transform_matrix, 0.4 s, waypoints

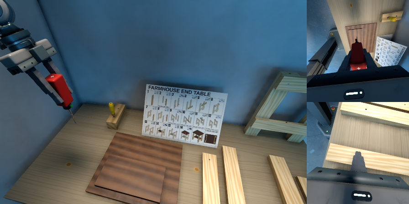R 381 -560 57, -1 50 -86, 100 0 -1, 0. L 470 394 508, 0 -31 -95, 100 0 0, 42. Base. Head 11 40. Camera 135 19 819, 75 15 -65, 19 -98 0
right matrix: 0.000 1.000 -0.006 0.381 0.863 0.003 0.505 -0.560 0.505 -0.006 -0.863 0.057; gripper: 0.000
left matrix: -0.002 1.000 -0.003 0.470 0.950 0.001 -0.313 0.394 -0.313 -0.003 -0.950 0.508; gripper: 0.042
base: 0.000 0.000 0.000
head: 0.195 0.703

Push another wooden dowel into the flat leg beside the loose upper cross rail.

right matrix: 0.118 0.991 0.066 0.396 0.856 -0.135 0.498 -0.573 0.503 -0.002 -0.864 0.088; gripper: 0.025
left matrix: 0.010 1.000 0.001 0.469 0.952 -0.010 -0.306 0.392 -0.306 0.004 -0.952 0.511; gripper: 0.032
head: 0.196 0.706
